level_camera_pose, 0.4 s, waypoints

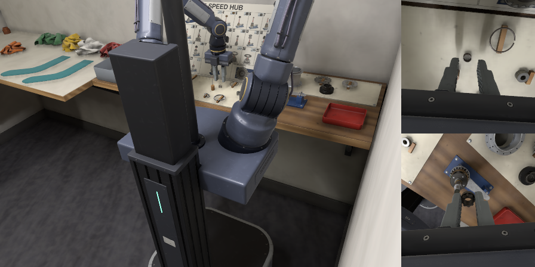R 270 460 1126, 1 100 0, 97 -1 25, 19. L 28 611 1248, 1 100 0, 86 0 -51, 27. Base. Camera 1501, -5 58 81, 100 9 0
R568615531501600500597499525019 L507653562501600500586500449027 B500500500

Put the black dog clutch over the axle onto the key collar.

R562614529501600500597499525000
